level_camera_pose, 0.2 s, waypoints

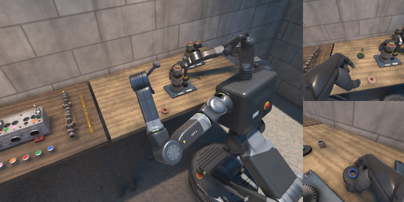R 132 827 1185, -38 87 -32, -65 0 76, 41, tips 16 9 124, 16 86 126, 7 43 74, -10 40 66, -21 39 59. L -41 587 737, 40 87 30, 59 0 -81, 26, tips 15 -18 125, 15 -75 125, 7 -43 74, -10 -40 66, -22 -39 59. Base. Camera 842, -3 67 74, 100 5 0
R533707546462587468435500576041t500500500i500500500m500500500r500500500l500500500 L490647434540587530559500419026t500500500i500500500m500500500r500500500l500500500 B500500500

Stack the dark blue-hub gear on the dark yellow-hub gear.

R533707546462587468435500576023t500523498i501477498m500500497r500500497l501500498 Li500501500l500500499
